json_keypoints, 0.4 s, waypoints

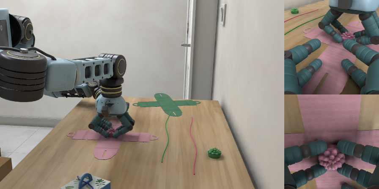R 464 12 845, 0 0 -100, -100 -1 0, 12, tips 19 -13 108, 19 15 108, -19 15 108, -19 -14 108. L 459 99 877, 48 -85 -21, -87 -49 1, 32, tips 19 24 131, 19 -24 131, -19 -24 131, -19 24 131. Base. Camera 657 -867 1237, -11 96 -27, 99 12 1
{"right": {"points": [463.7, 12.3, 965.0, 479.4, 12.5, 845.0, 447.7, 12.3, 845.1], "thumb": [18.6, -13.3, 107.9], "index": [18.6, 14.5, 108.0], "middle": [-18.6, 14.6, 107.9], "ring": [-18.6, -14.3, 108.0]}, "left": {"points": [401.3, 201.3, 902.2, 436.7, 86.4, 877.2, 481.6, 112.0, 877.0], "thumb": [18.6, 24.1, 130.7], "index": [18.6, -23.8, 130.7], "middle": [-18.6, -23.9, 130.8], "ring": [-18.6, 24.2, 130.8]}, "base": [0.0, 0.0, 0.000]}

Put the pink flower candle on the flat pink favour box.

{"right": {"points": [463.5, 12.8, 965.9, 480.8, 13.3, 845.9, 446.1, 13.1, 845.9], "thumb": [18.6, -15.4, 107.9], "index": [18.6, 17.0, 108.0], "middle": [-18.6, 16.6, 108.0], "ring": [-18.6, -16.5, 108.1]}, "left": {"points": [401.3, 200.9, 900.6, 436.6, 86.0, 875.6, 481.7, 111.7, 875.2], "thumb": [18.6, 24.2, 130.5], "index": [18.6, -23.9, 130.6], "middle": [-18.6, -25.4, 131.7], "ring": [-18.6, 24.4, 131.0]}, "base": [0.2, -0.5, 0.000]}
